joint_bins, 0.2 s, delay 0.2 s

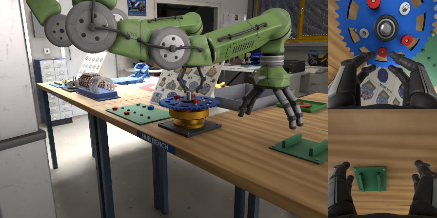R joints 28 -15 77 43 131 132 22, 459 -402 960, 0 0 -100, 16 99 0, 126, tips 19 -81 143, 18 80 143, -18 81 143, -18 -81 143. L joints -24 26 60 10 40 -118 8, 583 -31 991, 0 0 -100, -56 83 0, 30, tips 18 23 146, 18 -23 146, -18 -23 146, -18 23 146. Torso joints 791. Base. Camera -272 -695 1183, 70 67 -25, 69 -72 -3

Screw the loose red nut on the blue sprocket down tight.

128 128 128 128 128 128 128 255 128 128 128 128 128 128 128 128 128 128 128 128 128 128 126 128 127 130 127 61 128 128 128 128 128 128 128 128 128 128 128 128 128 128 128 128
